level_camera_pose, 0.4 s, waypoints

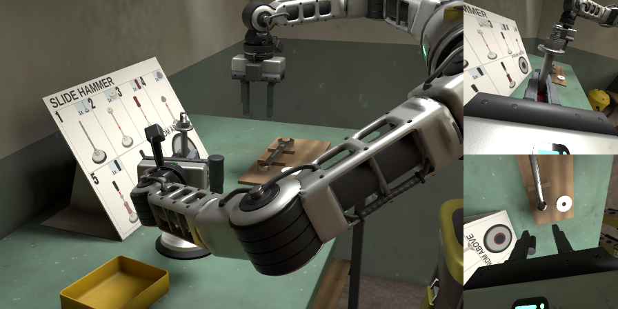R 57 380 1338, 0 100 1, 94 1 -33, 45. L -83 378 1036, 16 1 99, 99 0 -16, 12. Base. Camera 546, 0 34 94, 100 1 0
R514595584500600501594501467045 L479595509516501599599500484012 B500500500

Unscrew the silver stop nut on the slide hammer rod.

R503582561499600500595501470045 L479598509516504599599500484000
